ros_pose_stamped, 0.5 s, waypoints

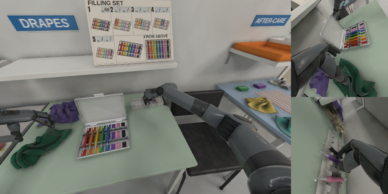R 752 -121 809, 50 3 -87, 24 96 17, 3, tips 17 32 123, 25 60 125, 6 44 75, -13 40 67. L 478 429 911, -1 -1 -100, -58 82 0, 94, tips 17 9 123, 29 -102 125, 6 -102 125, -18 -102 121. Base. Head -8 38. Camera 136 -12 1322, 78 -11 -62, -14 -99 0
right_pose: {position: {x: 0.7523, y: -0.1207, z: 0.8088}, orientation: {x: 0.137, y: 0.956, z: 0.055, w: 0.253}}
right_gripper: {position: 0.0031}
right_thumb: {thumb_x: 0.0169, thumb_y: 0.0324, thumb_z: 0.1232}
right_index: {index_x: 0.0247, index_y: 0.0601, index_z: 0.1249}
right_middle: {middle_x: 0.0056, middle_y: 0.0440, middle_z: 0.0751}
right_ring: {ring_x: -0.0131, ring_y: 0.0402, ring_z: 0.0666}
left_pose: {position: {x: 0.4777, y: 0.4286, z: 0.9107}, orientation: {x: 0.303, y: -0.953, z: 0.003, w: 0.005}}
left_gripper: {position: 0.0942}
left_thumb: {thumb_x: 0.0165, thumb_y: 0.0086, thumb_z: 0.1232}
left_index: {index_x: 0.0286, index_y: -0.1017, index_z: 0.1249}
left_middle: {middle_x: 0.0056, middle_y: -0.1024, middle_z: 0.1247}
left_ring: {ring_x: -0.0175, ring_y: -0.1019, ring_z: 0.1206}
base: {forward: 0.0000, left: 0.0000, turn_left: 0.000}
head: {pan: -0.140, tilt: 0.665}

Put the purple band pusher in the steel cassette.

right_pose: {position: {x: 0.7522, y: -0.1207, z: 0.8090}, orientation: {x: 0.138, y: 0.956, z: 0.054, w: 0.253}}
right_gripper: {position: 0.0000}
right_thumb: {thumb_x: 0.0169, thumb_y: 0.0364, thumb_z: 0.1232}
right_index: {index_x: 0.0247, index_y: 0.0551, index_z: 0.1249}
right_middle: {middle_x: 0.0056, middle_y: 0.0440, middle_z: 0.0752}
right_ring: {ring_x: -0.0131, ring_y: 0.0402, ring_z: 0.0674}
left_pose: {position: {x: 0.4777, y: 0.4286, z: 0.9106}, orientation: {x: 0.303, y: -0.953, z: 0.003, w: 0.005}}
left_gripper: {position: 0.0941}
left_thumb: {thumb_x: 0.0166, thumb_y: 0.0088, thumb_z: 0.1236}
left_index: {index_x: 0.0288, index_y: -0.1017, index_z: 0.1249}
left_middle: {middle_x: 0.0056, middle_y: -0.1027, middle_z: 0.1247}
left_ring: {ring_x: -0.0177, ring_y: -0.1021, ring_z: 0.1206}
head: {pan: -0.139, tilt: 0.663}
